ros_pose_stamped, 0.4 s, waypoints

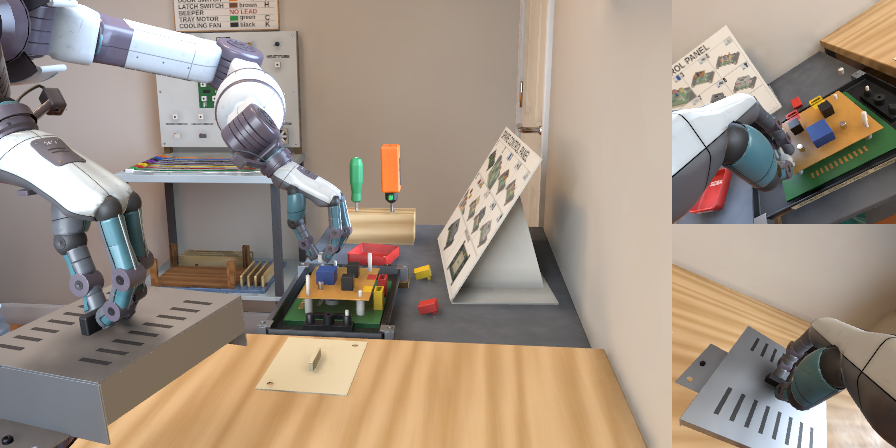R 580 -578 203, 7 -1 -100, 94 -34 7, 4, tips 21 48 153, 33 72 154, 8 73 154. L 653 111 51, 6 -4 -100, -100 -1 -6, 5, tips 22 -46 151, 34 -73 154, 8 -70 153. Base. Camera 910 -1203 448, -16 95 -25, 99 16 -2
right_pose: {position: {x: 0.5802, y: -0.5779, z: 0.2031}, orientation: {x: 0.819, y: 0.573, z: 0.025, w: 0.023}}
right_gripper: {position: 0.0039}
right_thumb: {thumb_x: 0.0210, thumb_y: 0.0479, thumb_z: 0.1531}
right_index: {index_x: 0.0334, index_y: 0.0716, index_z: 0.1539}
right_middle: {middle_x: 0.0083, middle_y: 0.0729, middle_z: 0.1538}
left_pose: {position: {x: 0.6533, y: 0.1106, z: 0.0512}, orientation: {x: -0.709, y: 0.704, z: -0.036, w: 0.007}}
left_gripper: {position: 0.0046}
left_thumb: {thumb_x: 0.0217, thumb_y: -0.0464, thumb_z: 0.1514}
left_index: {index_x: 0.0339, index_y: -0.0730, index_z: 0.1545}
left_middle: {middle_x: 0.0085, middle_y: -0.0697, middle_z: 0.1526}
base: {forward: 0.0000, left: 0.0000, turn_left: 0.000}

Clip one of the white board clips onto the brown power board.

right_pose: {position: {x: 0.5799, y: -0.5785, z: 0.2031}, orientation: {x: 0.818, y: 0.575, z: 0.024, w: 0.021}}
right_gripper: {position: 0.0000}
right_thumb: {thumb_x: 0.0255, thumb_y: 0.0770, thumb_z: 0.1411}
right_index: {index_x: 0.0304, index_y: 0.0547, index_z: 0.1469}
right_middle: {middle_x: 0.0079, middle_y: 0.0609, middle_z: 0.1486}
left_pose: {position: {x: 0.6533, y: 0.1106, z: 0.0392}, orientation: {x: -0.709, y: 0.704, z: -0.036, w: 0.007}}
left_gripper: {position: 0.0000}
left_thumb: {thumb_x: 0.0247, thumb_y: -0.0554, thumb_z: 0.1494}
left_index: {index_x: 0.0319, index_y: -0.0640, index_z: 0.1515}
left_middle: {middle_x: 0.0081, middle_y: -0.0686, middle_z: 0.1522}
base: {forward: -0.0003, left: 0.0001, turn_left: 0.000}
